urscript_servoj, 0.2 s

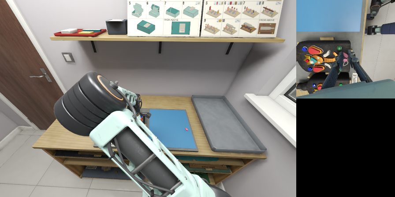R joints -69 46 -49 110 48 47 68, 423 238 93, -1 0 -100, -96 -27 1, 20. Torso joints 387. Base. Camera 5 139 733, 77 4 -64, 5 -100 0
servoj([-1.2061, 0.8047, -0.8606, 1.9256, 0.8387, 0.8276, 1.1798])
rq_move(218)
set_torso([0.387])
set_base([0.000, 0.000, 0.0000])

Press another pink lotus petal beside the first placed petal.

servoj([-1.2077, 0.7995, -0.8630, 1.9270, 0.8356, 0.8298, 1.1806])
rq_move(200)
